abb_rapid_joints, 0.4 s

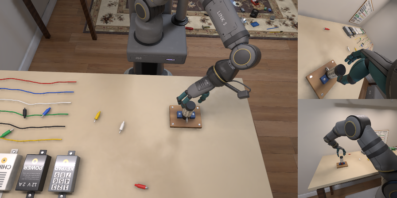R joints -46 32 -18 78 -27 83 111, 490 161 124, 0 0 -100, 26 -97 0, 48, tips 12 9 104, 20 69 106, 5 70 106. Torso joints 470. Base. Camera 786 17 677, -48 0 -88, -4 100 2
MoveAbsJ [-46.0,31.6,-17.6,77.9,-26.8,82.9,111.0], vmax, fine, tool0;
g_MoveTo 47.8;
Set_thumb [11.9,9.2,104.2];
Set_index [19.7,68.9,105.6];
Set_middle [5.1,70.3,105.5];
Set_torso [469.7];
Set_base [0.0,0.0,0.0];

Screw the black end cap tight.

MoveAbsJ [-48.9,20.6,-18.1,82.2,-29.0,89.6,109.5], vmax, fine, tool0;
g_MoveTo 60.9;
Set_thumb [12.4,2.2,104.6];
Set_index [19.9,75.3,105.6];
Set_middle [5.1,76.3,105.5];
Set_base [0.2,0.2,0.0];
